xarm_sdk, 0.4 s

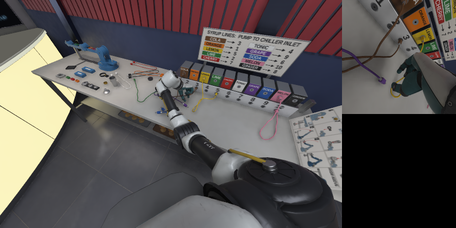R 563 -386 75, -30 -20 -93, 48 -87 3, 16, tips 15 26 124, 15 69 126, 7 44 74, -10 40 66, -21 39 60. Base. Head -25 48. Camera 80 -37 600, 58 -28 -76, -42 -91 1
arm.set_servo_cartesian([563.1, -386.3, 75.2, 177.9, 21.0, 28.2])
arm.set_gripper_position(138)
arm.move_thumb(15.2, 25.5, 124.5)
arm.move_index(15.1, 68.8, 125.6)
arm.move_middle(6.7, 43.5, 73.9)
arm.move_ring(-9.7, 40.2, 66.1)
arm.move_little(-21.0, 39.0, 59.9)
base.move(0.0, 0.0, 0.0)
head.move(-25.0, 48.0)

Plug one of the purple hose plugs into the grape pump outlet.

arm.set_servo_cartesian([562.8, -380.1, 50.0, 179.8, 24.2, 33.2])
arm.set_gripper_position(137)
arm.move_thumb(15.1, 25.1, 124.3)
arm.move_index(15.0, 68.4, 125.5)
arm.move_middle(6.6, 43.6, 74.1)
arm.move_ring(-9.7, 40.3, 66.2)
arm.move_little(-20.8, 39.3, 59.5)
